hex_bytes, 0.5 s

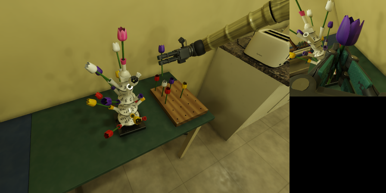R 103 417 675, -94 17 -31, -19 50 84, 5. Base. Camera 706, 2 72 69, 100 -3 0

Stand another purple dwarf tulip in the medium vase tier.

931680CE282BBAE8B6FFF800800800
